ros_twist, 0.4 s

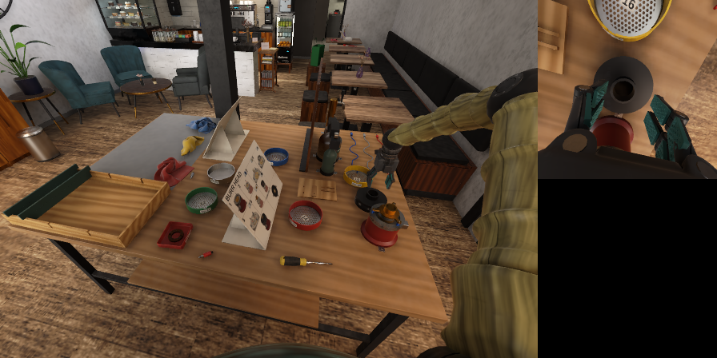R 749 -732 134, -1 -3 -100, -44 -90 4, 70. Base. Head -16 40. Camera 132 -27 818, 74 -21 -64, -27 -96 0

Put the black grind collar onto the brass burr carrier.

twist: {linear: {x: 0.003, y: -0.006, z: -0.022}, angular: {x: 0.06, y: -0.01, z: 0.01}}
gripper: {position: 0.070}
cmd_vel: {linear: {x: 0.000, y: 0.000}, angular: {z: 0.000}}
head: {pan: 0.00, tilt: 0.00}
